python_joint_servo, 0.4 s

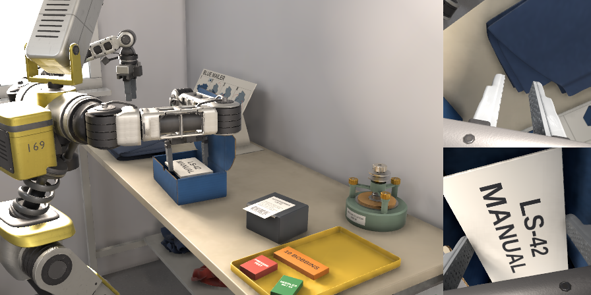R joints 90 30 -91 106 -90 97 5, 398 -109 76, -5 -13 -99, 94 -33 0, 104. L joints 103 52 -81 91 99 -109 -18, 461 281 226, 1 -1 -100, 86 52 0, 30. Torso joints 336. Base. Camera -563 -1255 612, 66 68 -31, 72 -70 0
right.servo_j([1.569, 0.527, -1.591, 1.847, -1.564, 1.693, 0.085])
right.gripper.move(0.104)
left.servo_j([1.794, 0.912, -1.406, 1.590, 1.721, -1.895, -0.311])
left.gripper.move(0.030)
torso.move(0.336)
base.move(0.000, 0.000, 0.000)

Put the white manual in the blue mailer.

right.servo_j([1.466, 0.516, -1.660, 1.820, -1.684, 1.597, 0.078])
right.gripper.move(0.094)
